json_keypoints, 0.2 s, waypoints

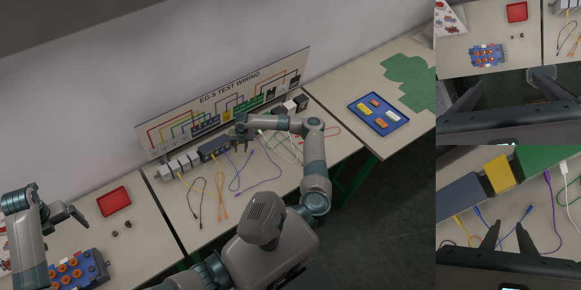R 638 -306 92, 0 0 -100, -56 -83 0, 42. L 428 551 542, 0 0 -100, 0 -100 0, 128. Base. Camera -138 263 1513, 50 -28 -82, -53 -85 -4
{"right": {"points": [637.6, -306.1, 212.5, 655.1, -280.5, 92.5, 620.6, -331.7, 92.5]}, "left": {"points": [428.0, 551.5, 662.2, 427.9, 477.2, 542.4, 427.7, 625.2, 542.0]}, "base": [0.0, 0.0, 0.000]}

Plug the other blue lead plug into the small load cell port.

{"right": {"points": [628.7, -363.0, 200.5, 653.3, -342.6, 80.5, 604.5, -383.6, 80.5]}, "left": {"points": [427.7, 551.0, 662.5, 427.6, 476.8, 542.6, 427.4, 624.8, 542.3]}}
